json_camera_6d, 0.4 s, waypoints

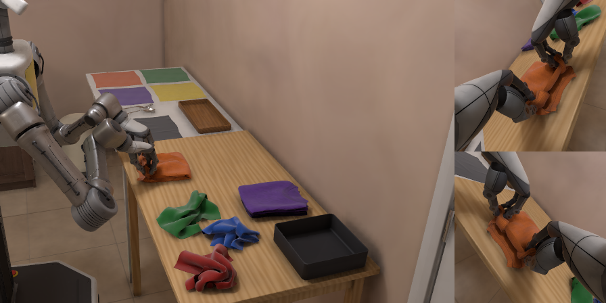R -299 70 1914, 13 88 46, 76 -38 53, 1, tips 18 46 132, 25 64 135, 6 63 135, -11 59 131. L -330 9 2034, 12 87 49, -97 -1 24, 3, tips 18 -44 133, 25 -64 135, 6 -63 135, -12 -60 131. Base. Camera 1747, 4 -90 -44
{"right": {"position": [-0.299, 0.070, 1.914], "rotation": [-0.639, -0.284, 0.715, 0.759, -0.383, 0.526], "gripper": 0.001, "thumb": [0.018, 0.046, 0.132], "index": [0.025, 0.064, 0.135], "middle": [0.006, 0.063, 0.135], "ring": [-0.011, 0.059, 0.131]}, "left": {"position": [-0.330, 0.009, 2.034], "rotation": [-0.214, 0.500, -0.839, -0.970, -0.007, 0.243], "gripper": 0.003, "thumb": [0.018, -0.044, 0.133], "index": [0.025, -0.064, 0.135], "middle": [0.006, -0.063, 0.135], "ring": [-0.012, -0.060, 0.131]}, "base": [0.000, 0.000, 0.000]}

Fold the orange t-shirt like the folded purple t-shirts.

{"right": {"position": [-0.307, 0.074, 1.908], "rotation": [-0.651, -0.309, 0.693, 0.754, -0.368, 0.544], "gripper": 0.017, "thumb": [0.015, 0.034, 0.135], "index": [0.025, 0.066, 0.136], "middle": [0.006, 0.066, 0.136], "ring": [-0.011, 0.067, 0.131]}, "left": {"position": [-0.340, 0.010, 2.037], "rotation": [-0.230, 0.468, -0.853, -0.969, -0.028, 0.246], "gripper": 0.019, "thumb": [0.015, -0.034, 0.134], "index": [0.025, -0.068, 0.135], "middle": [0.006, -0.068, 0.135], "ring": [-0.012, -0.069, 0.131]}, "base": [0.000, 0.000, 0.000]}
